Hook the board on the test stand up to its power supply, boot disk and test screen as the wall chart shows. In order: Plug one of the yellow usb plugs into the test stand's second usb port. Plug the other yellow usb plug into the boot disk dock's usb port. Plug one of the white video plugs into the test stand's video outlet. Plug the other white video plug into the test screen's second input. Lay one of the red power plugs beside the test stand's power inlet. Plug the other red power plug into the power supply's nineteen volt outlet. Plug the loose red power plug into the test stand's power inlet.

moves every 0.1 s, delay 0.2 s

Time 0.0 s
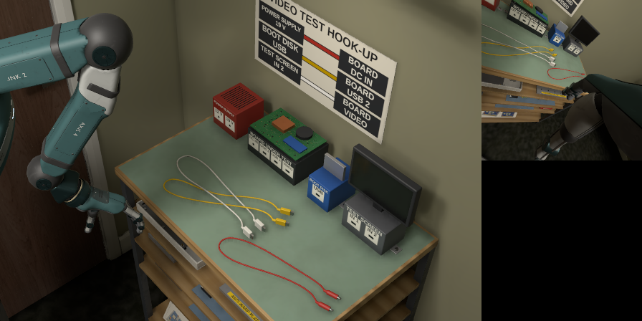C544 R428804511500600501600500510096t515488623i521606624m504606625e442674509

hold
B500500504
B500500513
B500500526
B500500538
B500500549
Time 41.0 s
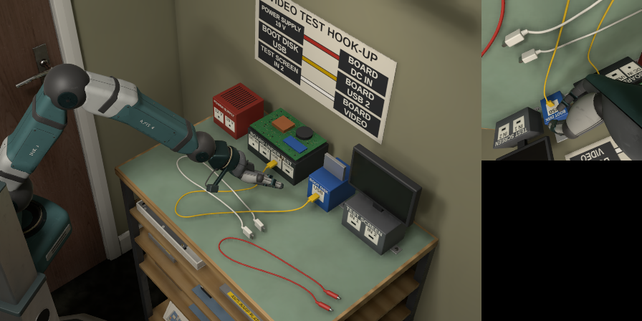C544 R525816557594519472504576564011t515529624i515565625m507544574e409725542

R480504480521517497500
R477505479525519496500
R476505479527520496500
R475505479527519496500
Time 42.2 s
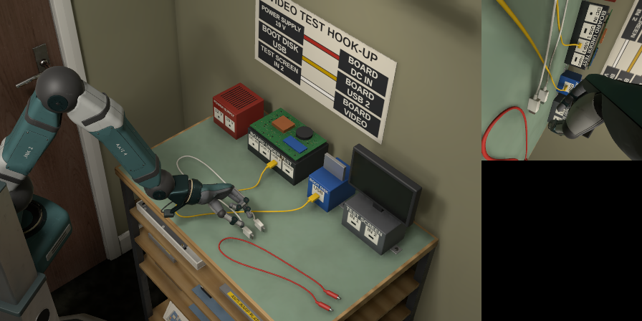C544 R505832540572549450557500582011t515529624i515565625m507544574e410725537

hold
hold
R500509499
R501517499
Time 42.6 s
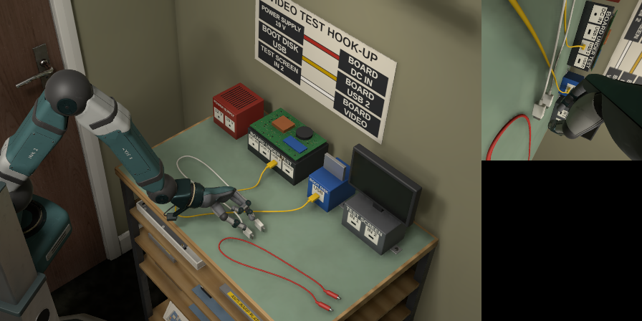C544 R505833541572548451556500583011t515529624i515565625m507544574e411726537

R502520499
R501517499
R499510500
hold
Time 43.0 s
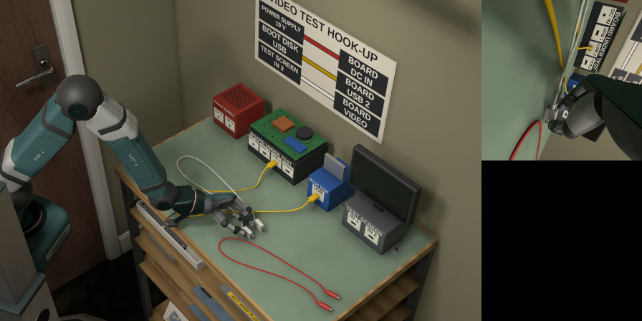C544 R506841540572548450557500582011t515529624i515565625m507544574e417731538

hold
hold
Rt500504500i500495500
hold
Rt500504500i501494500
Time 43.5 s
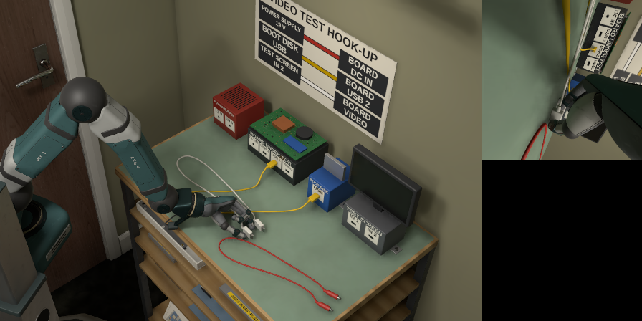C544 R505841541572548450556500583008t515531624i515563626m507544574e418731538

Rt500504500i501494500
Rt500504500i501494500
Rt500502500i501494500
Rt501503499i501495498
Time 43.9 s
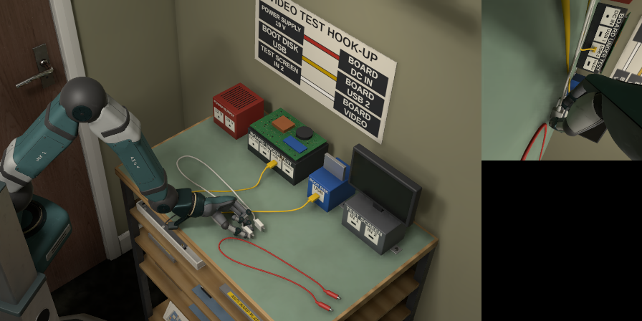C544 R505841541572548450556500583002t515534624i516558626m507544574e418731538

Rt501509497i501491496m500500497
Rt502514495i502488494
Rm500500497
Ri502489496m500500497
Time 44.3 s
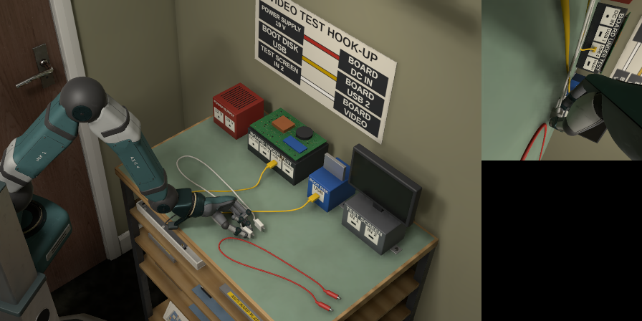C544 R505841541572548450556500583000t515534624i516556625m507544572e418731538

Rt501513496m500500497
Ri502488496m500500497
R500498500
R500484500500500501500m500500497
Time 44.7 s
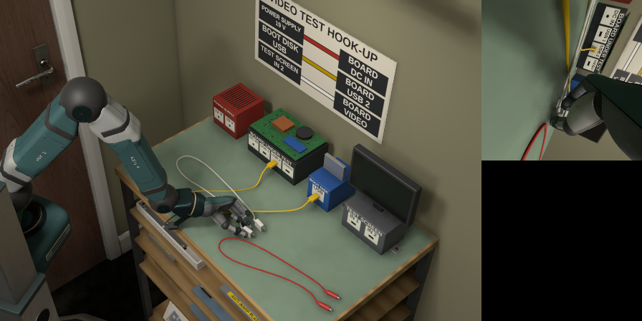C544 R505841541572548450556500583000t515535624i516556625m507544569e418731538

R501471502498499503500
R503470509489493503500t502513496m500500497
R506477516480487503500
R507488521474483503500m500501497
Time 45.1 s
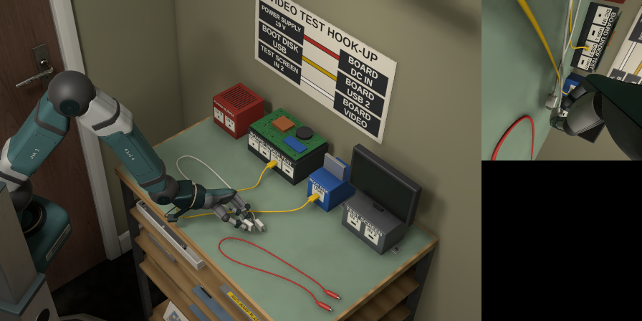C544 R506831542573547450552508585000t514535624i517556625m507544566e410725538

R507496522472480502500
R507499523471479501500
R508499523472479500500
R507499522472479500500
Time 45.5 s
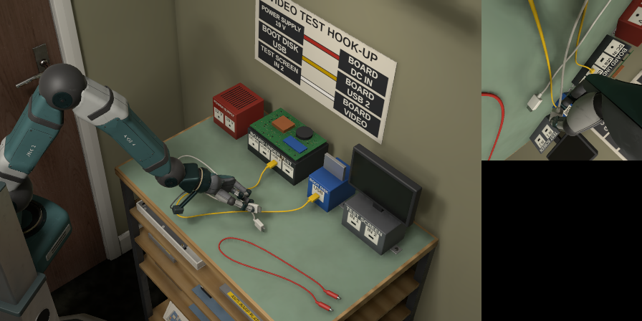C544 R510827553588526459523550583000t515535624i517556625m507545563e408724541

R508499522472479500500
R508498522473478500500
R508498522473478499500
R508498522473477499500t503513496
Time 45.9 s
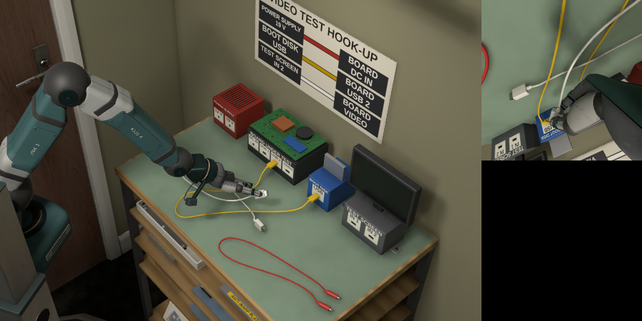C544 R514826562597514479503578563000t515535624i517556625m507545563e409726544

R509498521474477499500
R511500522475477499500
R512504522477478499500
R513511519485485499500
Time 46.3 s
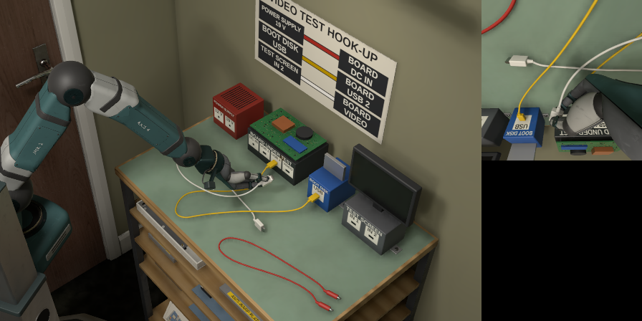C544 R518826573599509509489596525000t515535624i517556625m507545563e411727547

R513517515493492499500
R511519512497496500500
R509516509499498500500
R505509505
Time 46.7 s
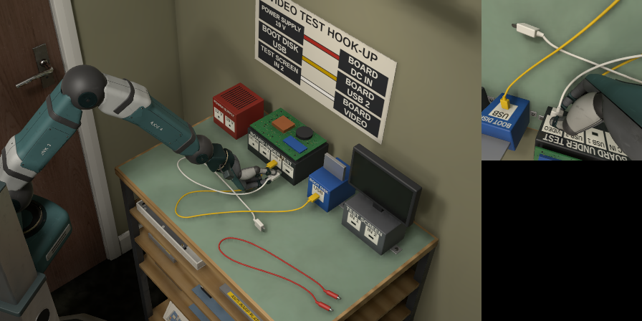C544 R523832581597511523487599508000t515535624i517556625m507545563e418734550

hold
hold
Rt501512496i501487495
hold
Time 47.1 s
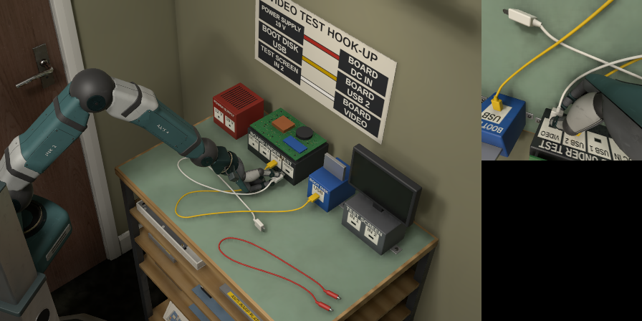C544 R524835582597510524487599508000t515535624i517556625m507545563e420736551

R502501502
R504501504500499501500
R505500505
R505499504
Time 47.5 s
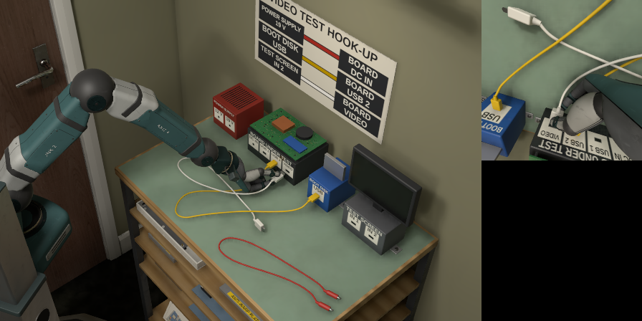C544 R525835583596511524487599508000t514535624i516556625m507545563e420736552

R503500503
R502500502
R502500501
R502500501
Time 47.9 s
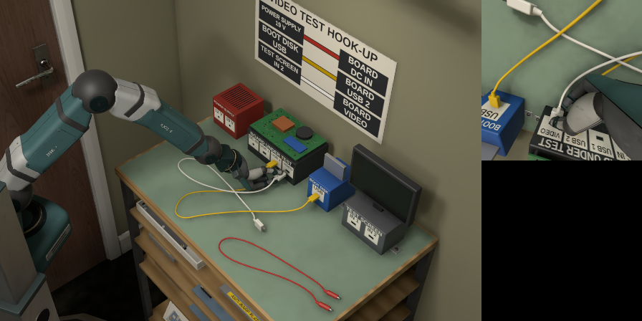C544 R527835584596511525486599507000t514535624i516556625m507545563e421737552

hold
R501499501
R502499502
R502500502
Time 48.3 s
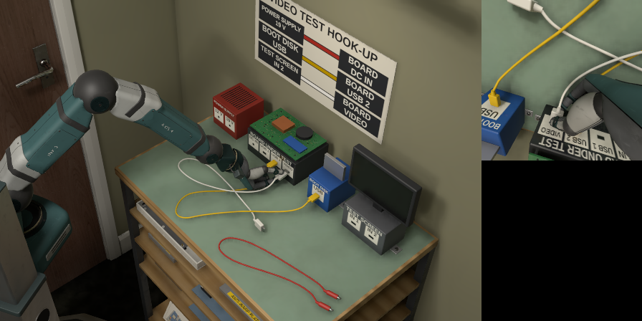C544 R528835585596511525486599508000t514535624i516556625m507545563e421737552

R503499502
hold
R503499502
hold
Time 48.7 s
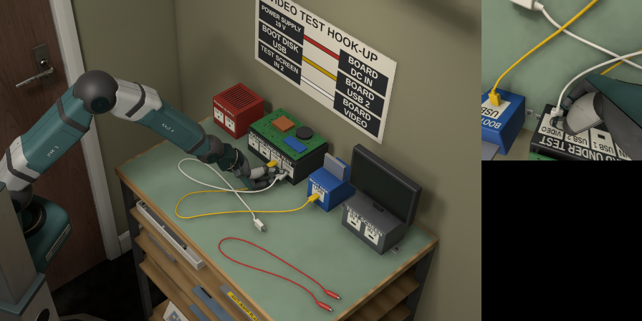C544 R528835585596512525486599508000t515535624i516556625m507545563e421738553

hold
hold
R501500500
R499500499
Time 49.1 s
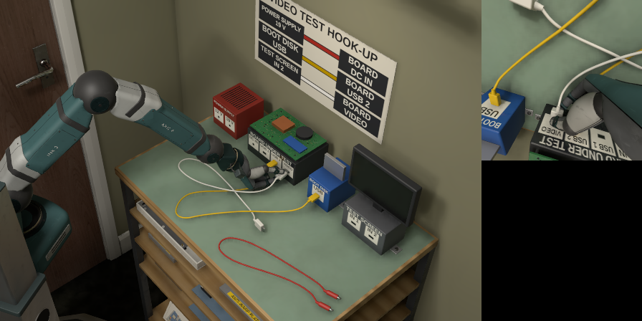C544 R528835585596512525486599508000t515535624i516556625m507545563e421738553

R499500497
R499500496
hold
R499500499500500500500
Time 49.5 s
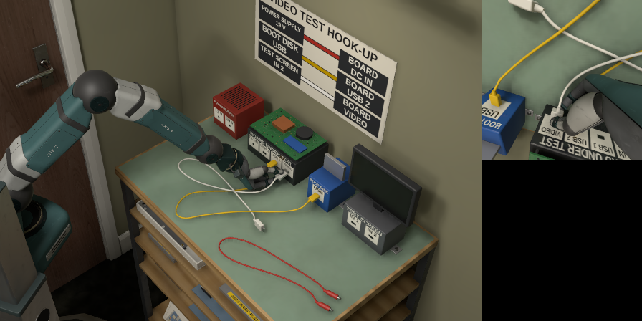C544 R527835584596511524487599507000t514535624i516556625m507545563e421737552

hold
hold
hold
hold
R502500501
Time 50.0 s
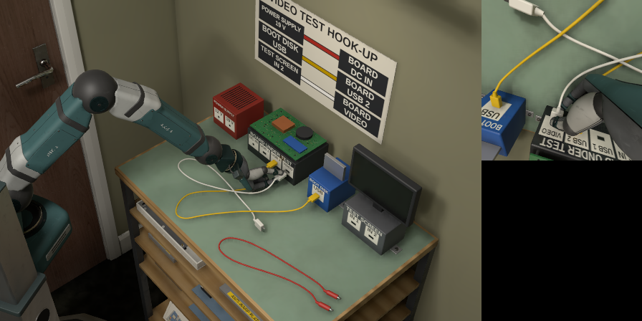C544 R527835584596511524486599507000t514535624i516556625m507545563e421737552

R503501501
R502501501
R501500501
R501500501
R502500501
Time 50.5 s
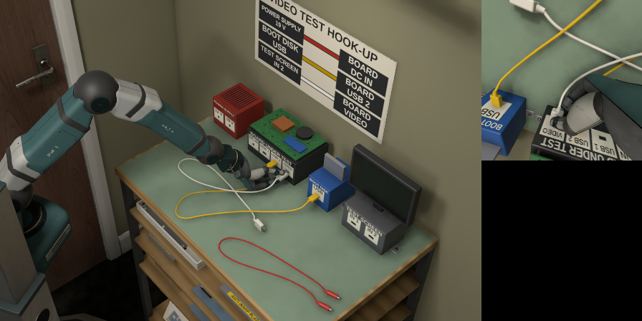C544 R528835584596511524487599507000t514535624i516556625m507545563e422738552

R502500502
R503499502
R503499502
R503498503
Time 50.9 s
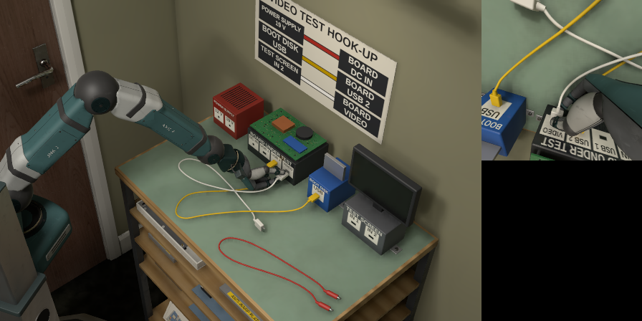C544 R528835584596512524486599507000t514535624i516556625m507545563e422738552

hold
hold
R503499502500500499500
hold
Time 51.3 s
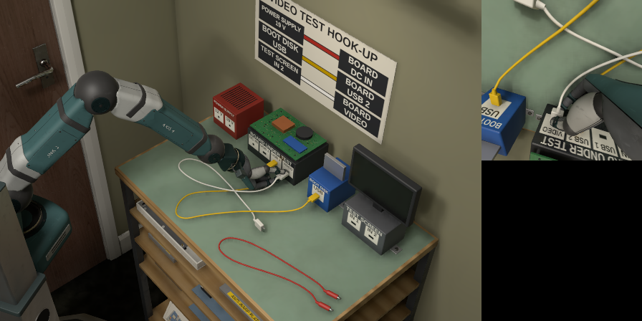C544 R528835585596512525486599507000t514535624i516556625m507545563e422738553

hold
R504499502t503515495i503485494
R504499503t503523491i504477490m500500501
R505498504t504524490i505476489
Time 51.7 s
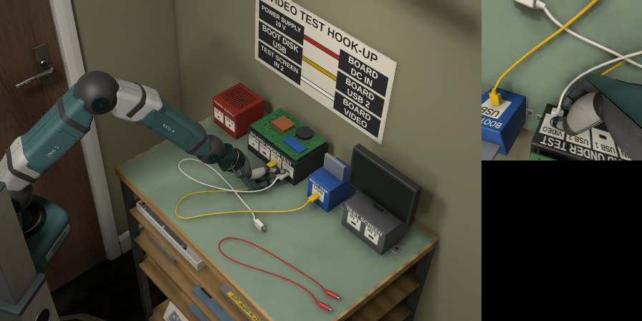C544 R529835585596511525486599507000t514535624i516555625m507545563e422738553

R505498504
R504498504t504524490i504476488m500500499
R505498505500499499500
R506498506
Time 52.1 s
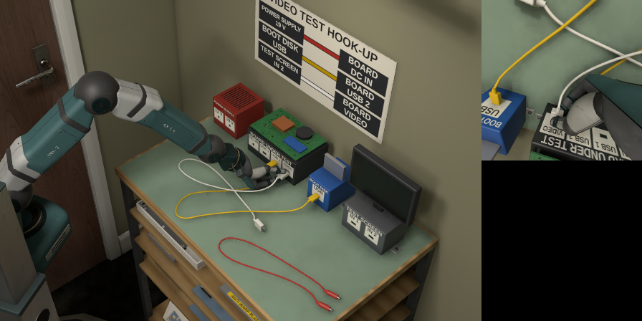C544 R529835585596512525486599508000t514536624i516555625m507545563e422738553

R506499506
R507499506
hold
R507498504
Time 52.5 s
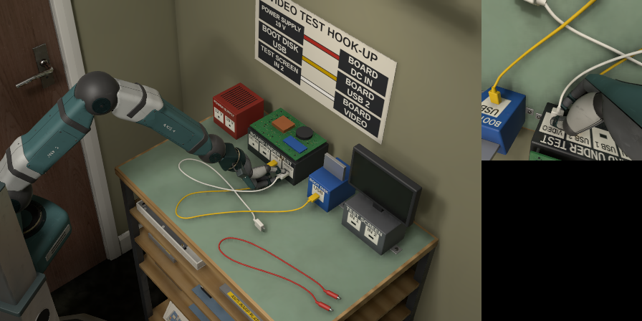C544 R529835586596511525487599507000t515536624i516555625m507545562e422739553

hold
R506497504
hold
R505497504
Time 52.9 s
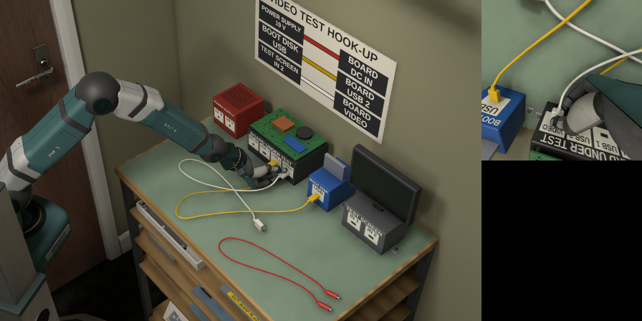C544 R530835586596511525486599507000t514536624i516555625m507545562e423739553

hold
R505498504
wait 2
R504498503
R502499502
R501499500500500500500
R500499499
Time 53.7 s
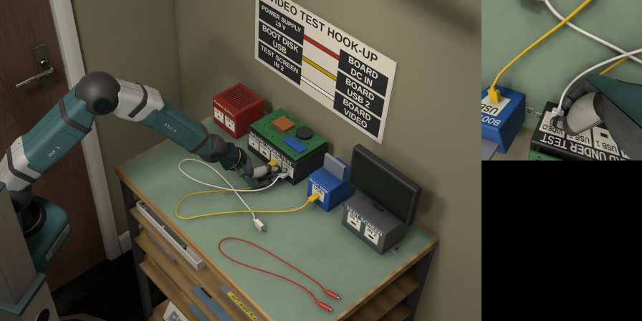C544 R530835586596511525487599507000t514536624i516555625m507545562e422739553

R499499499
R498499499
hold
hold
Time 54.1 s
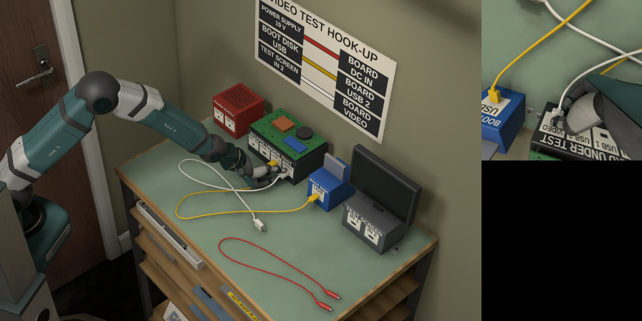C544 R529835586596511525486599507000t514535624i516555625m507545562e422738553

R499500500t504522491i504479490m500500501
R500500500t503511496i502491496m500499505
Rt501497500i499505500m499499509
R500500500t501493500i498510500m499499506
Rt501492501i498511500m500500504
Rm500500504
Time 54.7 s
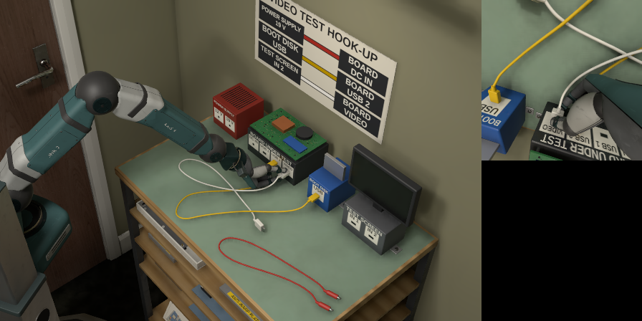C544 R530835586596511525486599507004t514533624i516559625m506544570e422739553

Rt500498500i500503500m500500505
R498500499m500500505
R489500496i500499501m500501504
R479498493501501500500
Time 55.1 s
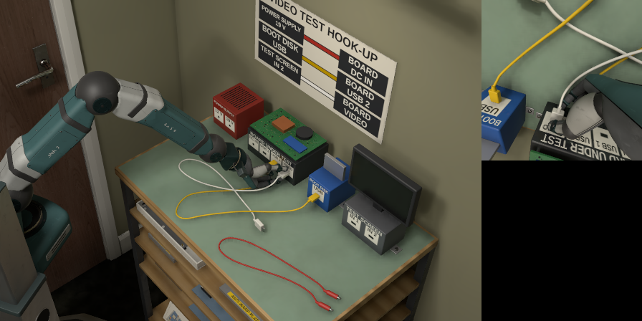C544 R529835586596511525486599507012t515528624i515566625m506543575e422738553

R474495491503503501500i500499500
R473490491506506502500m499500500
R476481491513513504500m500500498
R479473492520519507500
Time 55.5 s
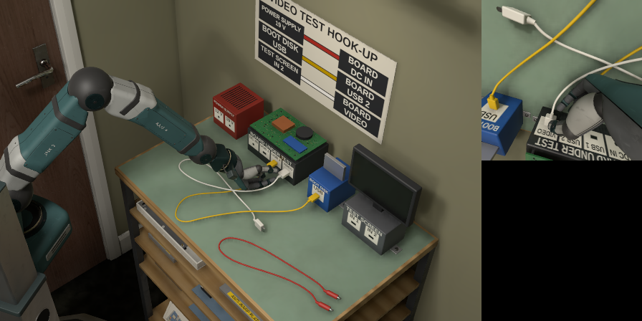C544 R519832582597512521485598513012t515528624i515565625m506544577e416732551

R480469493522521508500
R482470493521521508500m500499499
R486476494518517506500
R491483496513512504500
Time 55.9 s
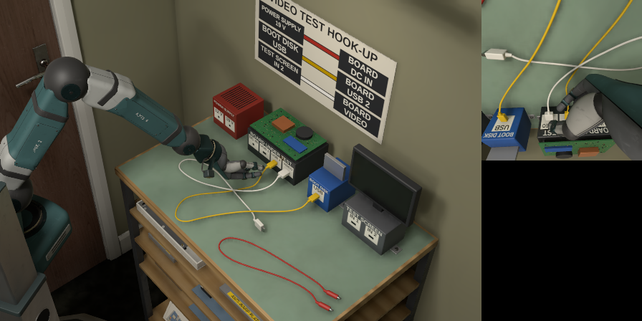C544 R510820577598520496484587547012t515528624i515565625m506544575e403723547

R496491498507507503500
hold
hold
hold
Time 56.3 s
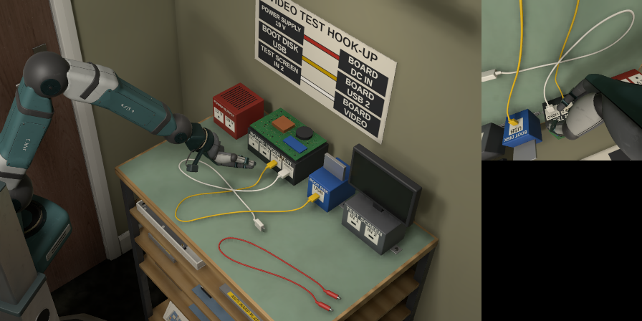C544 R507816576596526487487580559011t515528624i515565625m506544575e399720545

R501501490508509500500t500502500i500497499m500500499
R503502480517518501500t501510498i501490497m500500497
R504503475522523501500t501504499i501496499m500500499
R503504473525526501500t501511497i502490497m500500498
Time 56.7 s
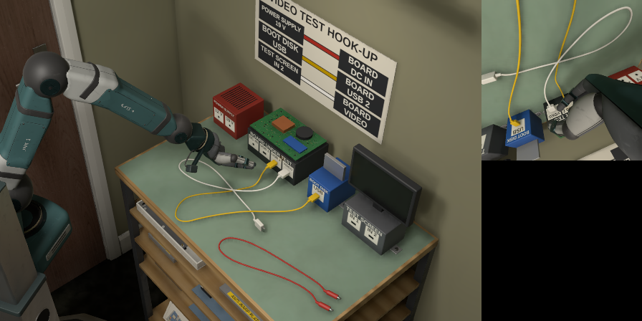C544 R508816572594527480492574567009t515529624i515563625m506544574e399720544

R502503472527527501500t499495502i499506502m500500502
R502503473528526500500t499494502
R502503474529526500500
R502502475529525499500
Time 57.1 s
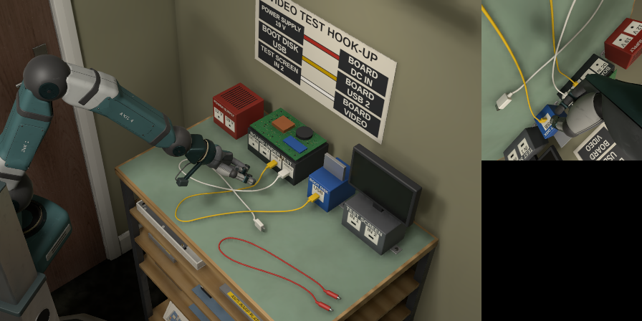C544 R508818560581542459522543587002t515534623i516559624m506543573e400720541

R501502476529524498500
R502504478530523498500
R506511483528521498500
R509519488524517498500
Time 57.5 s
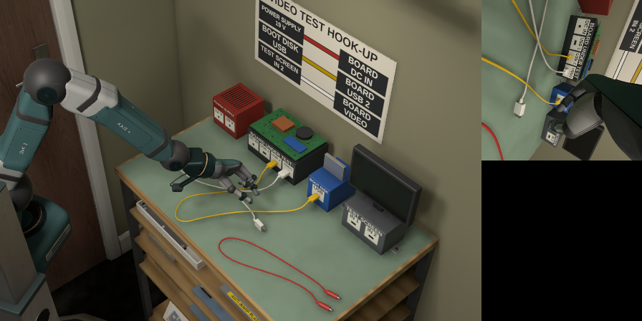C544 R509820549565561455555503583009t515529624i515564625m506544575e401720538

R510523496514509499500
R509522504505502499500
R506513505
hold
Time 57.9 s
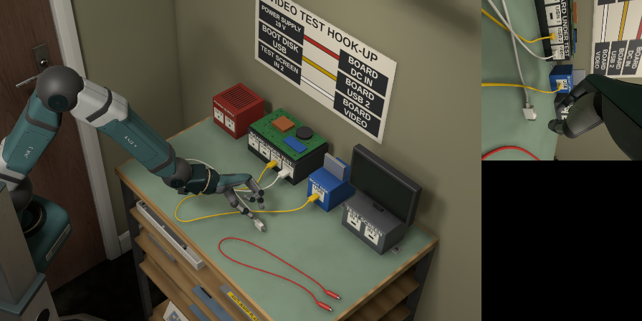C544 R513830547558573462570479568009t515529624i515564625m506544575e410725538

hold
hold
R500505500496498502500
R500510499493496503500
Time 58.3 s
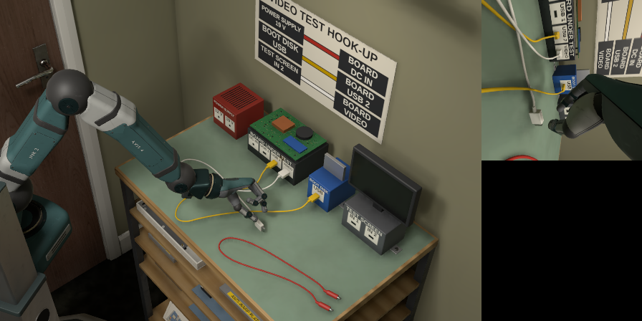C544 R513831547558572463570479568009t515529624i515564625m506544575e411726538

R501513499495497502500
R501515499
R500515500499500500500
R499513500
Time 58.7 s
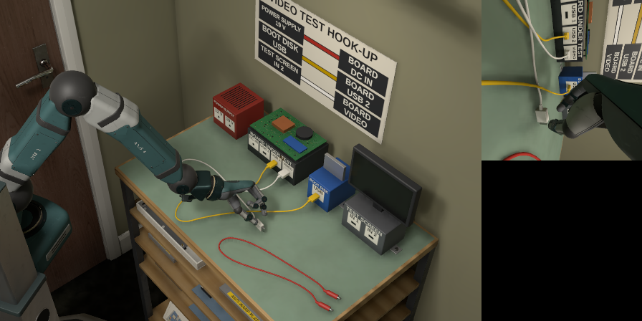C544 R513836547557571460568486572009t515529624i515564625m506544575e415729538

R499508500
R500502500500500500500
R500500500
hold
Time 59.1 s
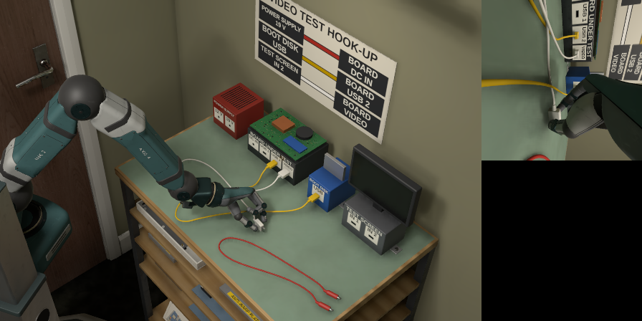C544 R513840547558571459568486572009t515529624i515564625m506544575e417731539

Rt500506500i500496500
hold
Ri500495500
Rt500505500i500495500
Rt500504500i500495500
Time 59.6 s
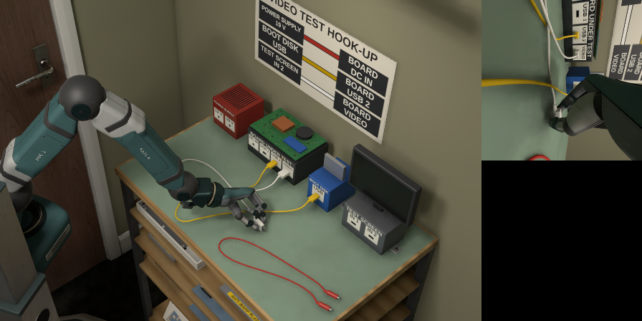C544 R513840547558571459568486572002t515535624i516560626m506544575e417731539

Rt500502499i500498499
Rt501506497i501493497m500500498
Rt501511496i502489496m500500497
Rt501513496i502488496m500500497
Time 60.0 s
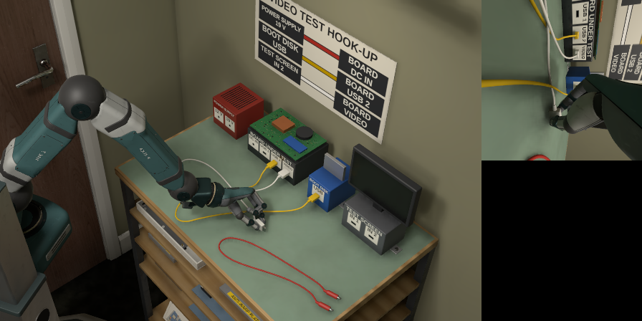C544 R513840547557571459568486572001t515535624i516558625m506544574e417731539

Rm500500497
Rm500500497
Rt502512496m500500497
Rm500500497
R500497500
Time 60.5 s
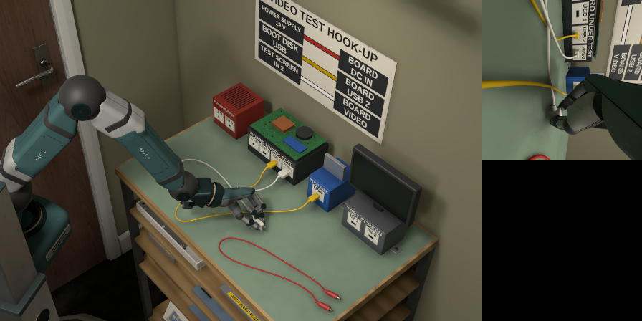C544 R513840547557571459568486572000t515536624i516557625m507544570e417731539

R500485500500500501500m500500497
R502472500498499502500
R510470496490495502500m500500497
R520477491481490502500
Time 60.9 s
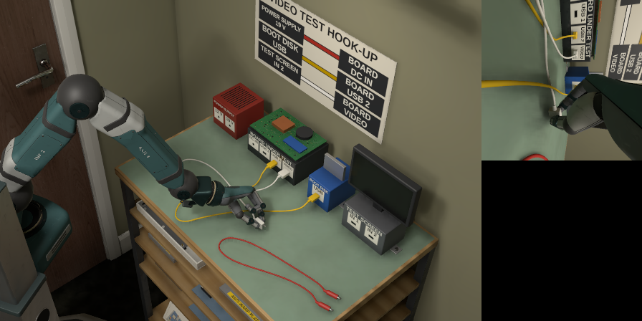C544 R513836546557571459568487572000t515536624i516557625m507544567e413727538

R527488488475486502500m500501497
R530496486472484501500
R531499485471483501500
R531500485471483501500
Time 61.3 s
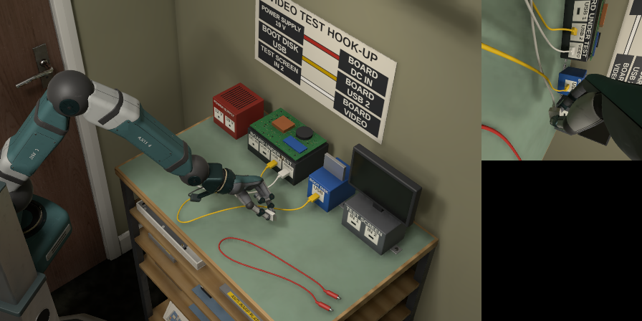C544 R525827541565556448552518584000t515536624i516557625m507545563e415729537

R531500484472483501500
R531500483472482501500
R531500483472482502500
R531499483472481502500
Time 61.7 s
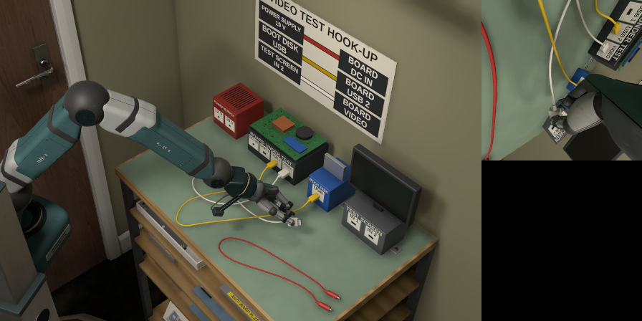C544 R539826535578533448529555578000t515536624i516557625m507545563e423735536

R531499483472481502500
R531499482472481503500
R531498482473480503500
R531499482473480503500
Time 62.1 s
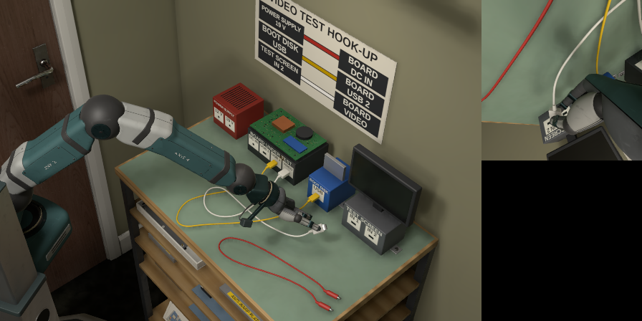C544 R554825528591517462507584553000t515536624i516557625m507545563e431744534

R532502483475481504500
R531506487478483504500
R525512496486488502500
R517517504494494500500
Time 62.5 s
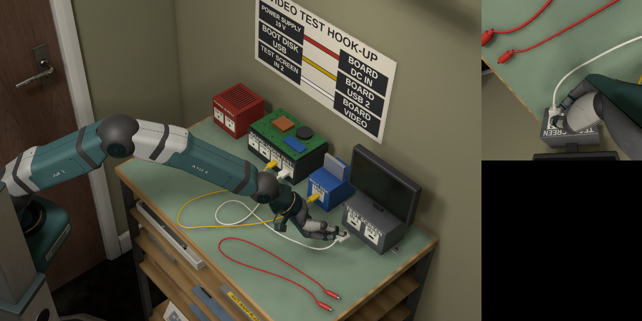C544 R567826523598512482492597522000t515536624i516557625m507545563e439757530

R512518507498497499500
R509515507
R505509504500499500500
hold
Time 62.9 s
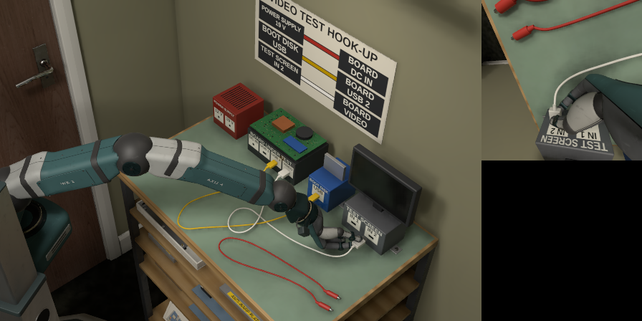C544 R575834525599511490490599512000t515536624i516557625m507545563e444768531

hold
hold
hold
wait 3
R503501502
